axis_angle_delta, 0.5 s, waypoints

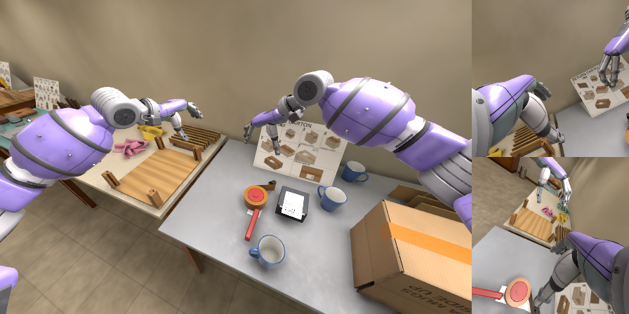R 516 -17 1125, -1 -1 -100, 47 88 -1, 96, tips 15 -12 123, 21 102 125, 4 107 125, -12 107 121. L 538 217 1165, 36 -27 -89, -88 23 -42, 80, tips 15 1 124, 21 -95 126, 4 -95 125, -12 -95 121. Base. Head 7 41. Camera 94 11 1437, 75 10 -66, 13 -99 0

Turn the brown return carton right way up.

right position: 0.0 0.0 0.0; thumb: 0.1 0.0 0.0; index: 0.0 0.4 -0.2; middle: 0.0 0.0 0.0; ring: 0.0 0.0 0.0
left position: 0.0 0.0 0.0; gripper: 8.0; thumb: 0.0 0.0 0.0; index: 0.0 0.0 0.0; middle: 0.0 0.0 0.0; ring: 0.0 0.0 0.0
base: -0.5 -3.4 -2.2
